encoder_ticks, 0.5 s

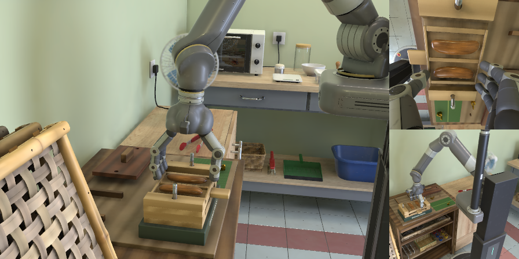R joints -39 40 3 107 -15 37 32, 463 350 118, 3 0 -100, 100 8 3, 113, tips 0 -69 176, 30 67 178, 0 67 178, -30 66 178. Torso joints 886. Base. Camera 185 1345 545, 24 -92 -30, -96 -26 3
1605,2504,2083,3264,1876,2469,2409,113,0,-69,176,30,67,178,0,67,178,-30,66,178,886,0,0,2048

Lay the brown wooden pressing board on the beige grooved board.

1638,2451,2089,3258,1865,2538,2354,85,0,-53,176,30,54,178,0,55,178,-30,54,178,886,0,0,2048
